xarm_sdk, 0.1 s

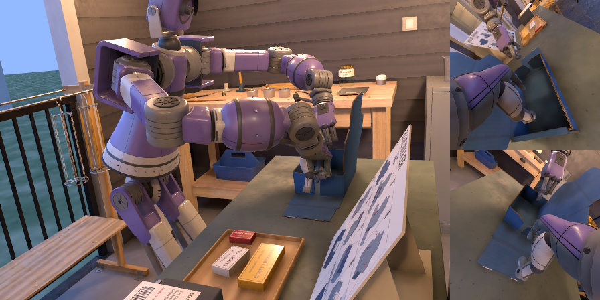R 536 -160 63, 1 -2 -100, 9 100 -2, 30, tips 16 16 107, 16 78 107, 6 43 74, -10 40 66. L 524 79 93, 17 2 -99, -18 98 -1, 37, tips 15 -11 124, 15 -82 125, 6 -43 74, -10 -40 66. Base. Camera 763 -1093 468, -43 86 -28, 90 41 -11
right.set_servo_cartesian([535.6, -159.6, 63.3, -178.9, 0.7, 174.9])
right.set_gripper_position(264)
right.move_thumb(15.7, 15.7, 107.1)
right.move_index(16.0, 77.8, 107.4)
right.move_middle(6.5, 43.2, 74.5)
right.move_ring(-9.8, 39.9, 66.0)
left.set_servo_cartesian([523.6, 79.4, 93.1, -179.3, 9.8, -169.3])
left.set_gripper_position(329)
left.move_thumb(14.7, -10.8, 124.4)
left.move_index(14.6, -82.5, 125.4)
left.move_middle(6.5, -43.5, 74.2)
left.move_ring(-9.8, -39.9, 65.6)
base.move(0.0, 0.0, 0.0)

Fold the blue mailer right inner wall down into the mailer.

right.set_servo_cartesian([532.4, -183.0, 40.3, -183.2, 0.1, 170.9])
right.set_gripper_position(267)
right.move_thumb(15.6, 15.7, 107.0)
right.move_index(15.7, 77.4, 107.4)
right.move_middle(6.5, 43.3, 74.6)
right.move_ring(-9.8, 39.9, 66.1)
left.set_servo_cartesian([524.2, 78.7, 55.1, -179.6, 10.0, -168.8])
left.set_gripper_position(330)
left.move_thumb(14.4, -10.6, 124.4)
left.move_index(14.7, -82.6, 125.5)
left.move_middle(5.7, -43.4, 73.5)
left.move_ring(-9.8, -39.9, 65.7)
